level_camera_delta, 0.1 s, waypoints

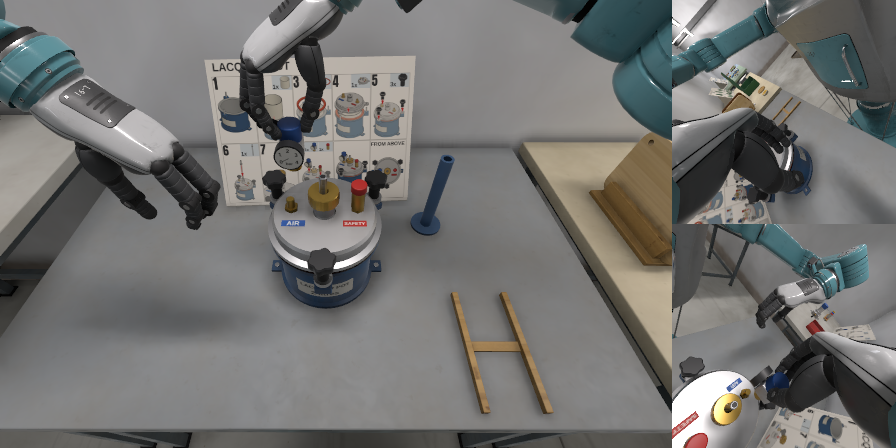R -57 210 337, 0 100 0, -97 0 -24, 21, tips 15 28 124, 21 65 126, 4 65 125. L -180 247 224, 0 100 0, -99 0 16, 40, tips 15 -19 124, 21 -74 125, 4 -74 125. Base. Head 0 50. Camera 1279, 0 77 64, 100 0 0

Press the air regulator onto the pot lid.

R487543497500500501486t503526491i499482494m501492497 L501500500500502500499t500500500i500500500m500501500 B500500500 E500498
